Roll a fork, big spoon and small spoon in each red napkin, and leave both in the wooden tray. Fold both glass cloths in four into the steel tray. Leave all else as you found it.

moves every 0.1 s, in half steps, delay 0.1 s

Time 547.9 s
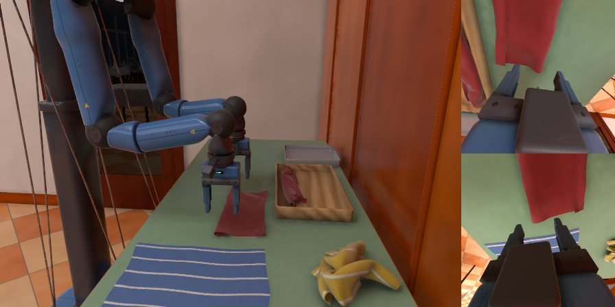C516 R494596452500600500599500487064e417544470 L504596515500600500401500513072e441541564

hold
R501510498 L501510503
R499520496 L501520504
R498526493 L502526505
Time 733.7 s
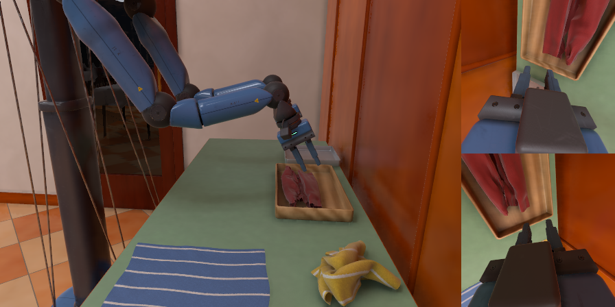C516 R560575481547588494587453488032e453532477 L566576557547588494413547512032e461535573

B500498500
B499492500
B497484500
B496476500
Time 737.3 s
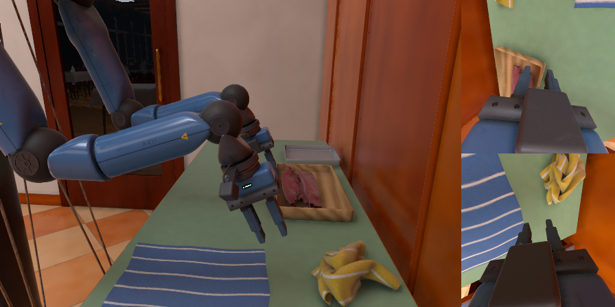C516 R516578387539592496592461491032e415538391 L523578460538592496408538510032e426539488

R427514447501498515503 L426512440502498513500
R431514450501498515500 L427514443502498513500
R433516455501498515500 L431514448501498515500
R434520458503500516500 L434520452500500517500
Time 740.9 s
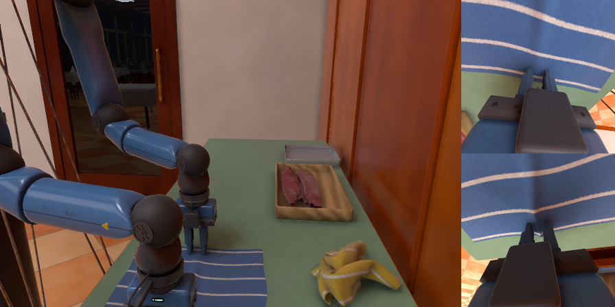C516 R474611359500600500600500490016e399543385 L480611429500600500400500509016e419539479

R500504500502500501497 L502506501500500500497
hold
hold
hold
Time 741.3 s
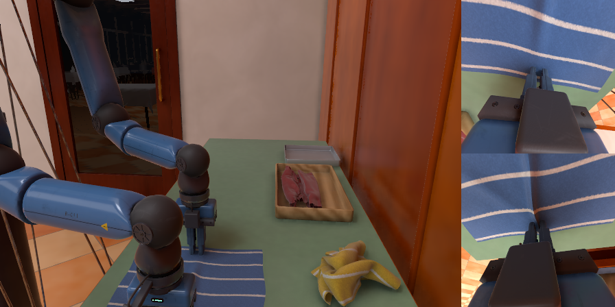C516 R474611359500600500600500490010e399543385 L480611429500600500400500510011e419539479

R500504500500500500495 L500506500500500500494
R500504500500500500495 L500506500500500500494
hold
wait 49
R500502500 L502498501
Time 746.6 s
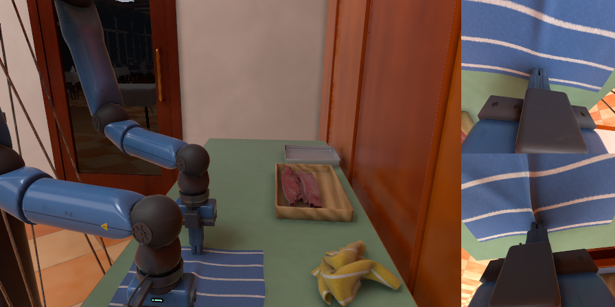C516 R474611359500600500600500490003e399543385 L480611429500600500400500510002e419539479

R500500500 L502492501500500500511
R500498500 L500490500
R500494500 L498490499500500500524
R500492500 L499492497
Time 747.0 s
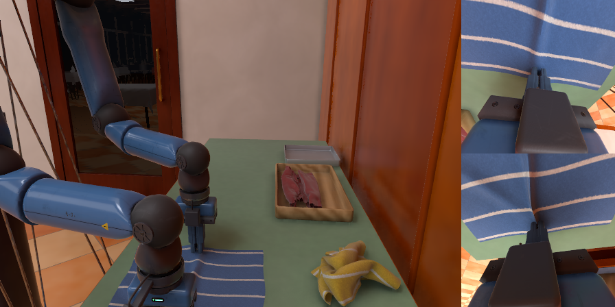C516 R474611359500600500600500490003e399543385 L480610429500600500400500510021e419540480

R500492500 L501496498500500500517
R500492500 L501496498
R500494500 L501498498
L501498498
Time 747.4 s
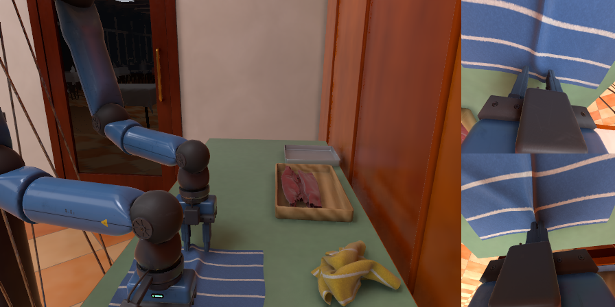C516 R474609359500600500600500490003e399543385 L480609429500600500400500510038e419539479

hold
hold
hold
L500506500
L500514500
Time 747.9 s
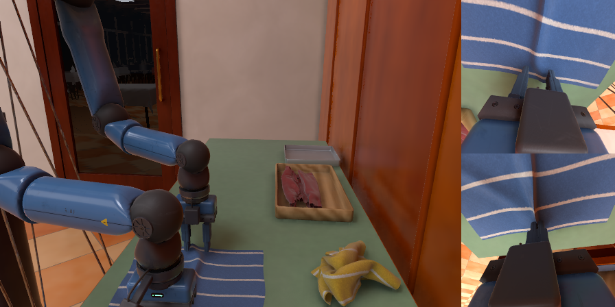C516 R474609359500600500600500490003e399543386 L480609429500600500400500510038e419539479

L500516500
L500512500
hold
L498504499500500500490
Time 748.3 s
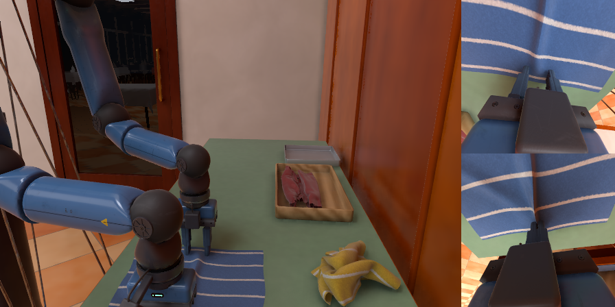C516 R474609359500600500600500490003e399543385 L480611429500600500400500510038e419539479

L498504499500500500490
L498504499500500500490
hold
L499504502500500500497
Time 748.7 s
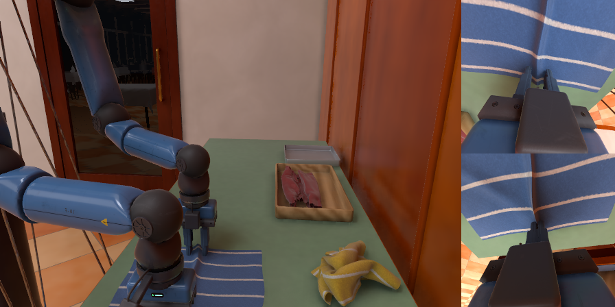C516 R474609359500600500600500490003e399543386 L480611428500600500400500510028e419539479

hold
L499504502500500500490
L499504502500500500490
L499504502499500502497
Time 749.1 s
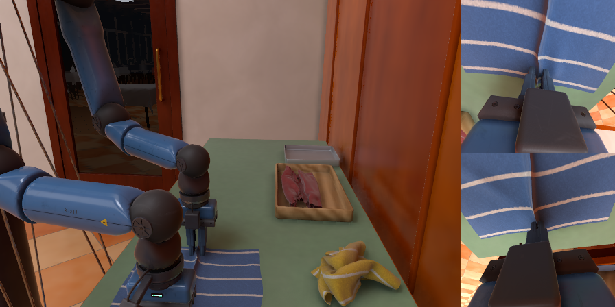C516 R474609359500600500600500490003e399543385 L480611428500600500400500509016e419539479

hold
L497504501500500500500
L497504501500500500494
L497504501500500500494
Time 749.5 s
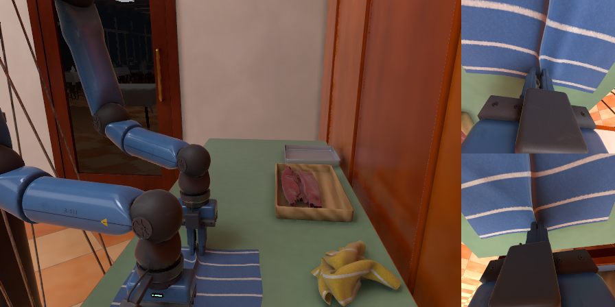C516 R474609359500600500600500490003e399543385 L480611428500600500400500509004e419539479

L499504502500500500495
hold
hold
hold
hold
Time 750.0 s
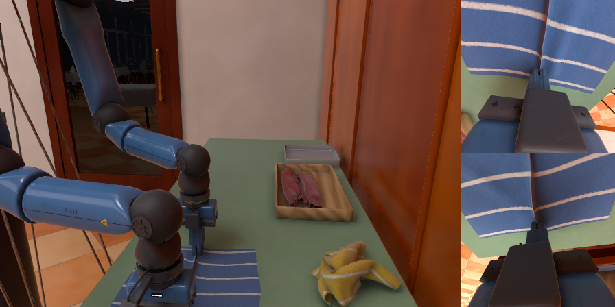C516 R474609359500600500600500490003e399543385 L480611428500600500400500509002e419539479

hold
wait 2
R500486500 L499488502
R500470500498500499500 L499468502501500498500
R500458500499500497500 L501452503
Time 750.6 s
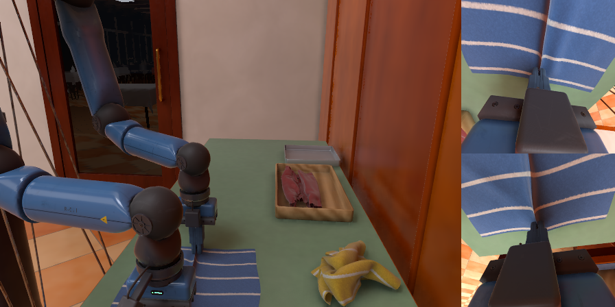C516 R474606359501600500600499490003e399543386 L480608429501600500400501509002e418540480

R497452501 L501442503501500498500
R497448501501500498500 L502438501501500498500
R500444500499500496500 L504438499499500496500
R500440500499504491500 L511436500499504491500
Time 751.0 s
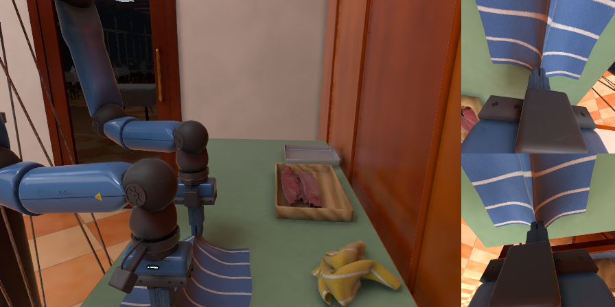C516 R474594359503600500599497490003e397543386 L481594429503600499400504509002e418540480

R499436502498508489500 L517434500500508489500
R497434503496512486500 L526432498498512487500
R494434504497514484500 L532432499498516482500
R494442504497518484500 L537444498498518482500
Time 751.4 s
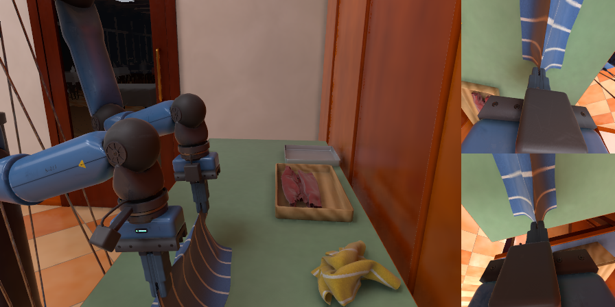C516 R474581360513599497598487484003e394544387 L485581429512599497402512517002e418540480

R494456504498520487500 L540458495496518486500
R497472509497522490500 L545470492498522489500
R498482512496524492500 L550480490497524490500
R498488516496526492500 L555488488496528492500
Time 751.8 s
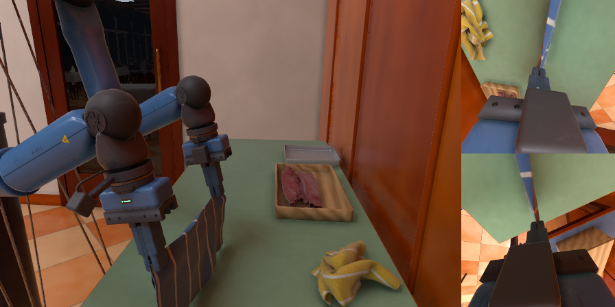C516 R472572362522597491591477466003e389544389 L496572427522597492409523533002e422538478

R499488521496530492500 L560488485494532494500
R499490527494534494500 L563488484494532494500
R500490530494534494500 L566490481493534491500
R500492530494534492500 L566492481493534489500
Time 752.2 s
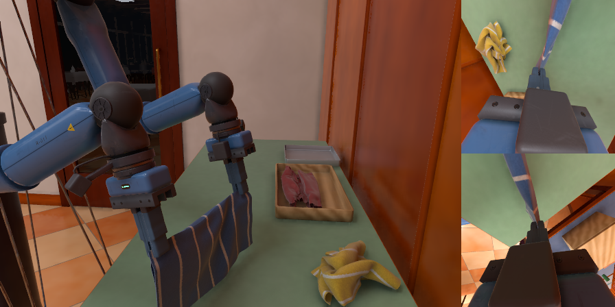C516 R472570367523596482581471448003e386544391 L508570424523596483419528551002e429535476

R499494527493532491500 L564492482493532489500
R500494525493530491500 L557492482493530491500
R500494523494526492500 L550492484493526491500
R500496519496520492500 L541494487494522492500
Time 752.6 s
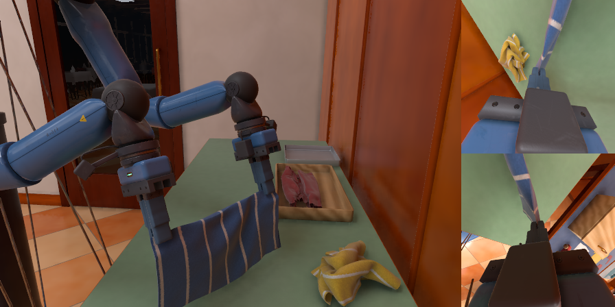C516 R472568373524592471562462431003e384545392 L523569419524593471438538569002e440529474

R499498515498516493500 L531496490496516492500
R499498508 L517498495498508495500
R499498502500502500500
L500498500500500500500
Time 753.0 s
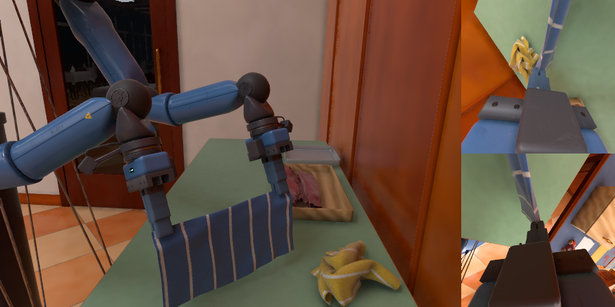C516 R472568375525591468556459428003e384545392 L528568418525591467444541572002e443527474

hold
hold
hold
hold
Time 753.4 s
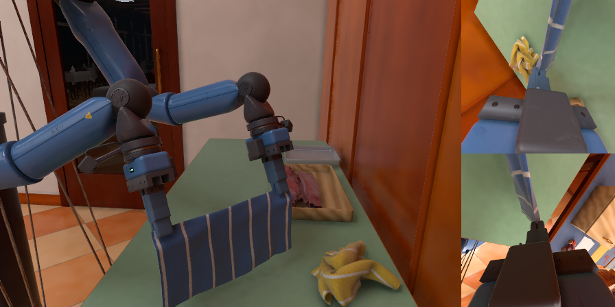C516 R472568375525591468556460428003e384545392 L528568418525591468444541572002e443527473

hold
hold
hold
hold
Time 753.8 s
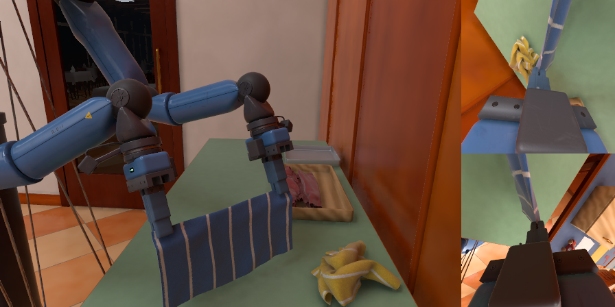C516 R472568375525591468556460428003e384545392 L528568418525591468444541572002e443527473

hold
hold
hold
hold
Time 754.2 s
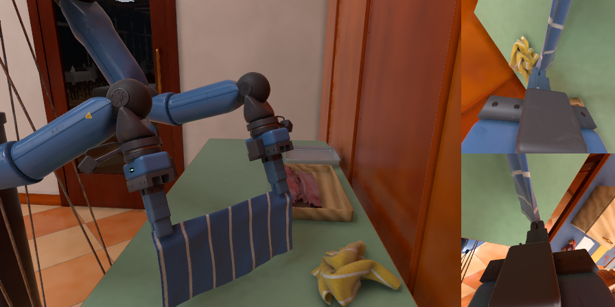C516 R472568375525591468556460428003e384545392 L528568418525591468444541572002e443527473

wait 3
R489512513498500499500 L488512515
R477526528497500497500 L477526528497500497500
R470534538495500496500 L470534538495500496500
R466538543 L466538543497500497500
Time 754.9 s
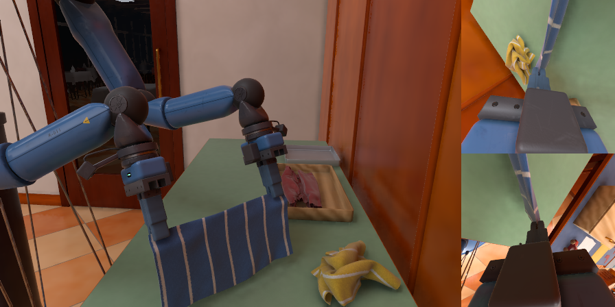C516 R469572379526591467555458428003e380545391 L525572422526591466445542572002e440530476

R465542547497500497500 L465542545497500497500
R465544545497500497500 L467544546495500496500
R466544543497500497500 L468544544
R466544541497500497500 L468544542497502497500
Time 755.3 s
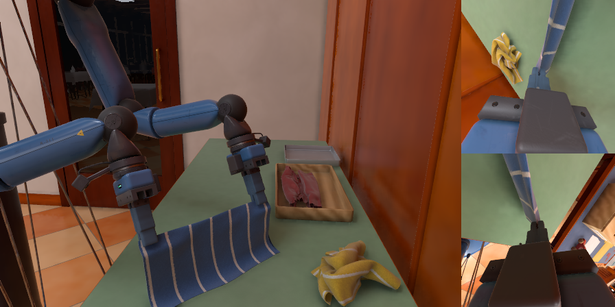C516 R461583391528589463554454430003e369544387 L516583433528589464446546570002e426538486

R469544540 L469544540497502497500
R470546538498500499500 L470544538497500497500
R473544535496500499500 L473544535
R474542533 L475544534497500497500
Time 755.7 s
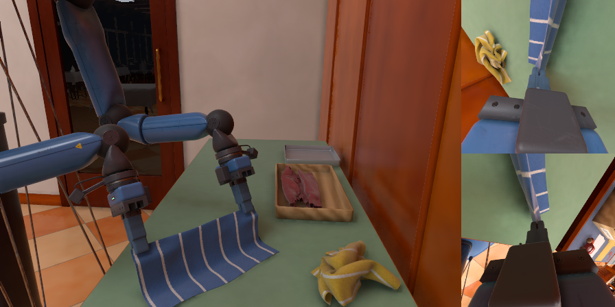C516 R455592398529587461553451431003e367543384 L510592441530587462447548570002e419541490

R474540531501500498500 L476540532
R476538532501500498500 L476538532
R476534532 L476534532
R476530532500500500500 L476532532
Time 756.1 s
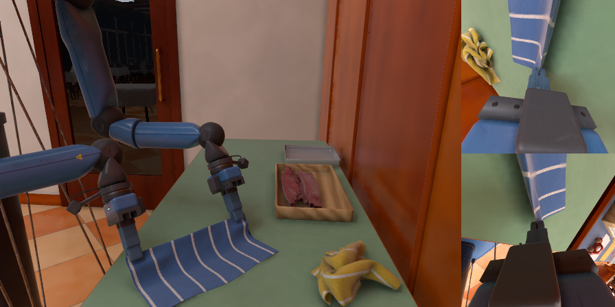C516 R449601406531587460553450431003e368543381 L504601449531587460448550569002e410543494

R476528532 L474528531
R477526530 L477526530
R479522522 L481522525
R485516518 L485516518
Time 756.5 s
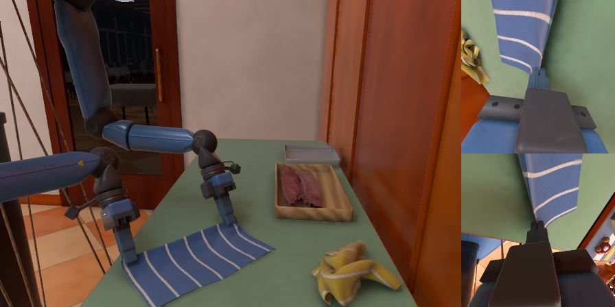C516 R444607413531586460553450431003e370543380 L499607455530587460448550569002e404544496

R492508510 L492508510
hold
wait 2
R500500500500500500507 L500500500500500500510
L500498500500500500507
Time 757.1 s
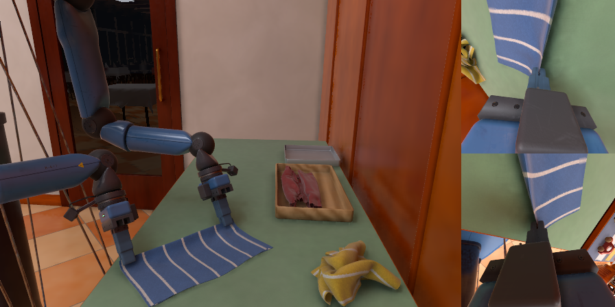C516 R443608414531587460553450431003e371543380 L498609456530587461447550569002e403544497

hold
hold
hold
hold
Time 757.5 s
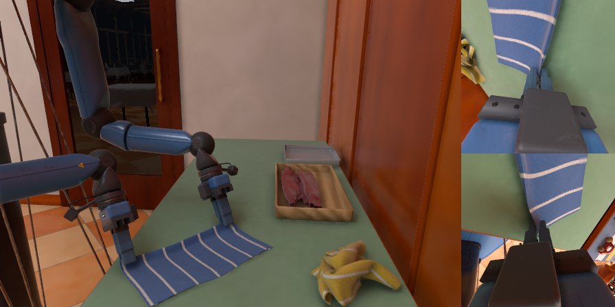C516 R443608414531587460553450431009e371543380 L498608456530587461447550569009e403544497

R500498500500500500509 L500500500500500500509
hold
L500498500
hold
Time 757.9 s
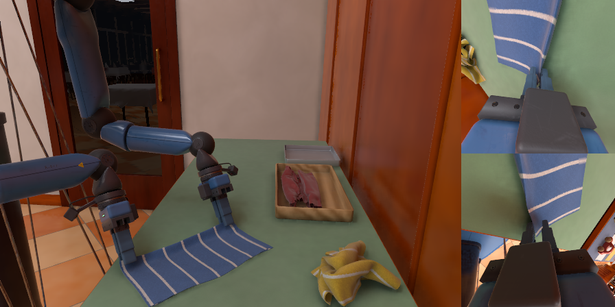C516 R443608414531587460553450431018e371543380 L498608456530587461447550569018e403544497

R497496501 L499496502
R496488505503500503500 L496488505501500503500
R495478509507500505500 L493480508505500504500
R492470510508500507500 L492472510508500507500
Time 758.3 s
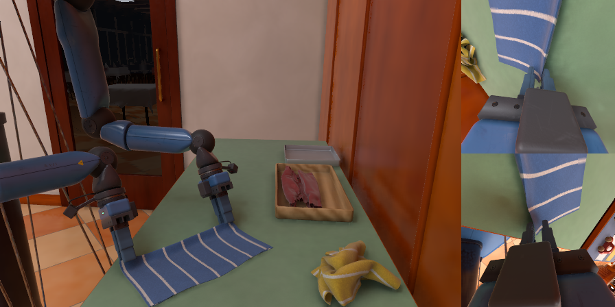C516 R442606415529588463554453430018e370543380 L497606458529588462447548570018e403544497

R490470509508500507506 L490468509510500508506
R492474510507500505500 L492472510509500505500
R495480509505500504500 L495482509505500504500
L497492503
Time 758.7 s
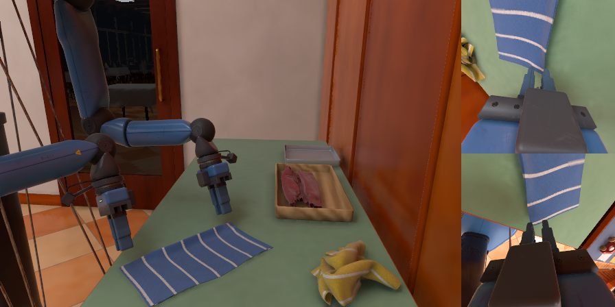C516 R440600417526591467555458428024e370543379 L496600459526591467445542572018e403544497

R500498500
L500500500
hold
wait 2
R510498495503494503500 L494498500502492505500
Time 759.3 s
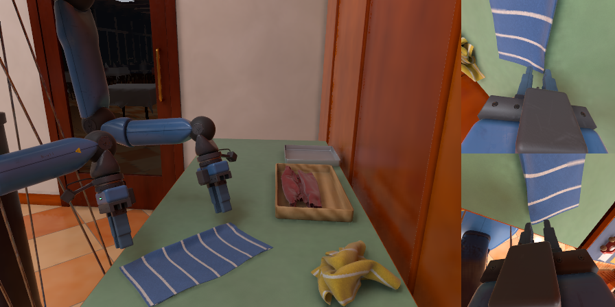C516 R440600417525591468556459428024e370543379 L496600460525591467445541572024e403544497

R523496489504486506500 L488496498504486508500
R531494483506482508500 L484494497504482508500
R536492481507478509503 L480492497505478510504
R540490478509474510500 L478492497507476511500
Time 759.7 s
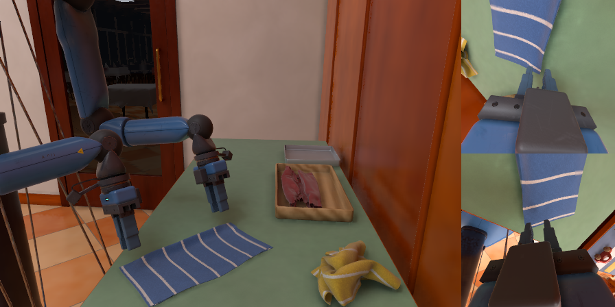C516 R447599414523594475567466434024e368543382 L492598459523594474432535565024e402544497

R544490477509472510500 L476492496507472511500
R548492477509470510500 L476492496507470511500
R551492475510468508500 L474492495506468513500
R549490475510466508500 L474490495506466513500
